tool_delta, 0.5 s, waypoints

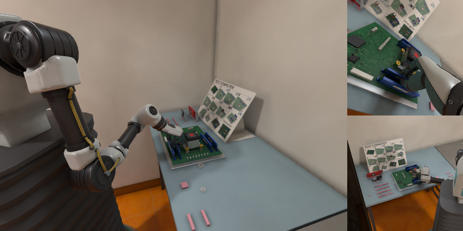R -11 455 661, 7 100 -1, 98 -7 19, 3, tips 13 37 124, 23 54 126, 5 55 125, -10 43 56, -22 42 51. Base. Camera 510, -2 41 91, 100 6 0

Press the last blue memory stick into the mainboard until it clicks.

R499500487500500500509t500496499i499505499m500504500r500500500l500500500 B500500500
